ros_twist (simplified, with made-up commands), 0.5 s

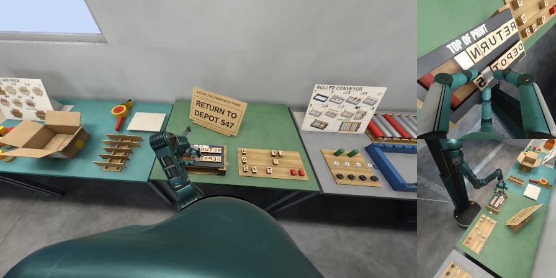R 416 186 929, 12 -53 -84, -76 -59 26, 36, tips 0 -28 152, 20 12 151, -25 14 152. Base. Camera 101 20 1554, 57 16 -81, 27 -96 0

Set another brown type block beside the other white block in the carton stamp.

twist: {linear: {x: 0.005, y: -0.022, z: 0.041}, angular: {x: 0.00, y: 0.00, z: 0.00}}
gripper: {position: 0.041}
thumb: {thumb_x: 0.000, thumb_y: 0.000, thumb_z: 0.000}
index: {index_x: 0.005, index_y: 0.002, index_z: 0.001}
middle: {middle_x: 0.000, middle_y: 0.000, middle_z: 0.000}
cmd_vel: {linear: {x: 0.000, y: 0.000}, angular: {z: 0.000}}
